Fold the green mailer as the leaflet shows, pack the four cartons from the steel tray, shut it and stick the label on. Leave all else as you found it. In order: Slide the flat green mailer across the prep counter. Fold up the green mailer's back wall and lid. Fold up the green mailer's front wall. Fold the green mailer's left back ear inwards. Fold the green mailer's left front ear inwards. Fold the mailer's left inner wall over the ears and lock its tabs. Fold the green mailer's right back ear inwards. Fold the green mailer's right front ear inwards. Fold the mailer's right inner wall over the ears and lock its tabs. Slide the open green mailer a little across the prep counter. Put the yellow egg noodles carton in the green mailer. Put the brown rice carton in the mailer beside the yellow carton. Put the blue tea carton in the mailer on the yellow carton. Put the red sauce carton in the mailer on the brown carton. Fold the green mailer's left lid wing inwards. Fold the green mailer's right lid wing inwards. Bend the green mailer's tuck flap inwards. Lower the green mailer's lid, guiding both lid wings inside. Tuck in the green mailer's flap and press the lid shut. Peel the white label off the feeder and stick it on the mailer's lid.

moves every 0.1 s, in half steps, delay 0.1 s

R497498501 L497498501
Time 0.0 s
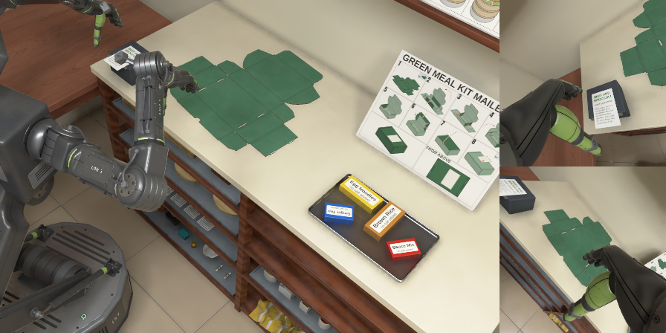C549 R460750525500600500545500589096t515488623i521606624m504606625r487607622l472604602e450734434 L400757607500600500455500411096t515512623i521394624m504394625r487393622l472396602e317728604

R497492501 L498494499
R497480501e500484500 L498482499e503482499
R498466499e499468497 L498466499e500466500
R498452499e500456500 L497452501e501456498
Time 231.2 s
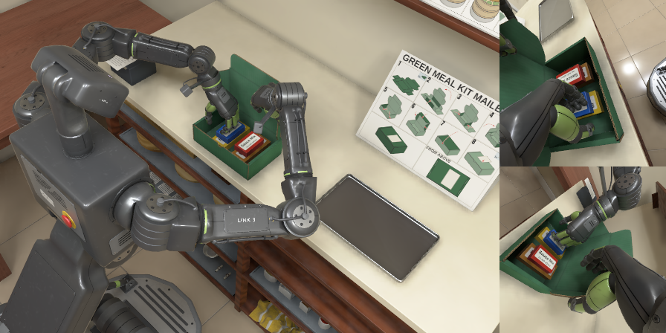C549 R527760522530591530430500571065t515507624i521587625m504587625r488588622l473589609e537749427 L489789540481597512415478548034t515478624i521429625m504429625r488428622l473426609e405732562

hold
hold
R500484486500506500500 L496498501
R504466469500514500500 L496478498
R501442452501522499500 L488444490i500497500
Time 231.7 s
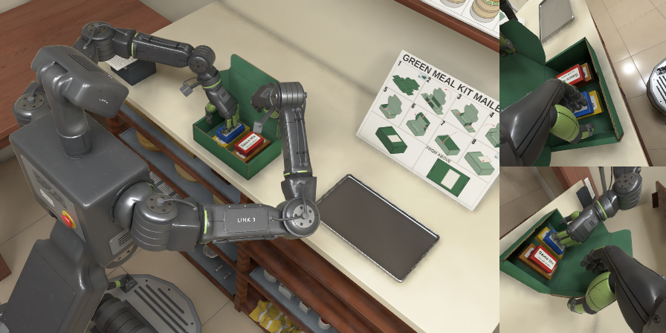C549 R528758521531591528432500573066t515506624i521587625m504587625r488588622l473589609e538748425 L489788541479597512415476548036t515478624i521426627m504429625r488428622l473426609e405731562

R496428443501526501500t500502500i500499500r500499500l499500500 L476414484503500500500t500505500i500497499m500495500r500495500l500495500
R490434452504528507500t500501500m500499500l499501500 L468416495504498496500t500508500i500495499m500491500r500492500l500492500e472456505
R491452470507528513500 L466432510507498490500i500496499e457464507
R490474490509526519500 L465452527509498486500m500496500
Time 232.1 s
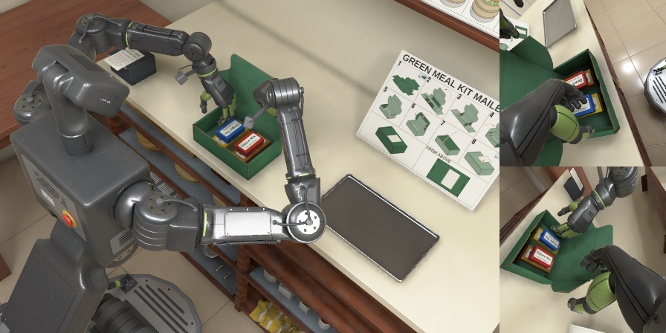C549 R527745510533591525447496585065t515507624i521587625m504587625r488587622l472589609e539742419 L484773539481597514415477546047t515483625i522421626m504422625r488422622l473420609e399723563

R490486501512524524500 L466464537512498483500t500502500
R489492505513524526500 L466470540513498482500
R487490504515524525500l500499500 L468470539513498482500
R487490501515524525500 L466468537512498481500
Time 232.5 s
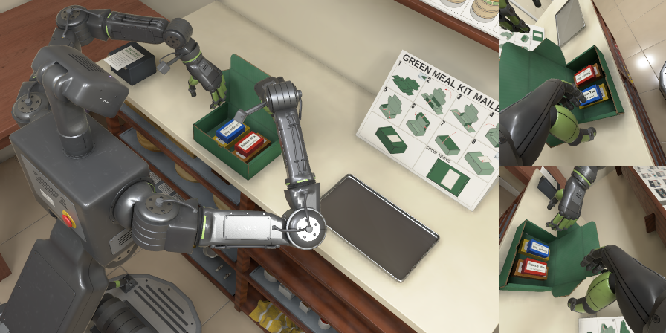C549 R525742510523593527464482591064t515507624i521587625m504586625r488587622l472590609e539744417 L478766547492597522412483544051t515486624i521420625m504420625r487420622l473418609e389722565

R489490500515524525500 L465468539512498481500
R487492501515524525500 L466470540515498481500
R487492504515524525500 L468472539513498482500e441500495
R489494505516524520500 L472472537512498483500
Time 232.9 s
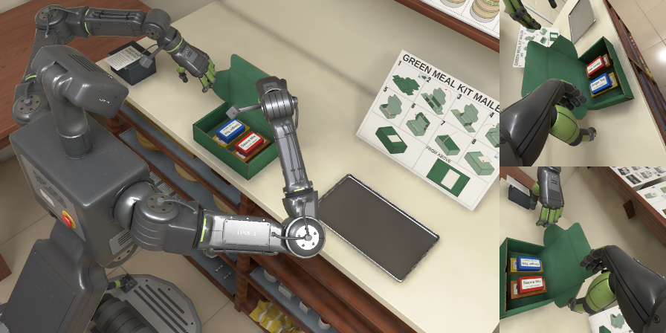C549 R522740511510593536489465593064t515507624i521587625m504586625r488587622l472589609e539748413 L471758557507594533409493541051t515486624i521420625m504420625r487420622l473418609e371722565

R488494508517524515500r500497500l500497500 L478472532509498486500
R490496515517526509500t500509500i500495500m500498500 L487476524507498490500
R489496521518528502500t500503500i500497500m500497500 L494478517504500493500
R489498527519528496500t501512499i500493500m500496499 L502480511
